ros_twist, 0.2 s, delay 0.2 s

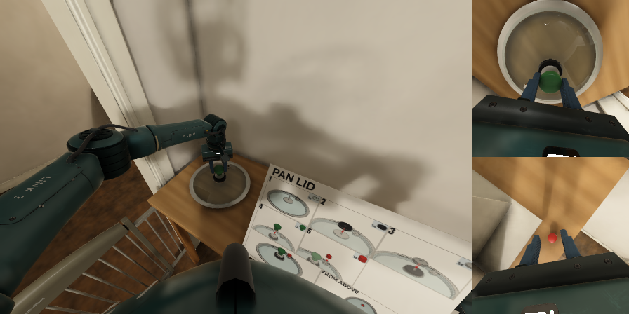R 202 -498 898, 44 13 -89, 28 -96 0, 40. L 578 69 945, 1 1 -100, -18 98 0, 40. Base. Head 0 42. Camera 113 0 1433, 74 0 -67, 0 -100 0

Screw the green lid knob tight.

right_twist: {linear: {x: 0.000, y: 0.000, z: 0.000}, angular: {x: 0.00, y: 0.00, z: 0.00}}
right_gripper: {position: 0.040}
left_twist: {linear: {x: 0.000, y: 0.000, z: 0.000}, angular: {x: 0.00, y: -0.02, z: -0.38}}
left_gripper: {position: 0.030}
cmd_vel: {linear: {x: 0.000, y: 0.000}, angular: {z: 0.00}}
head: {pan: 0.00, tilt: 0.00}
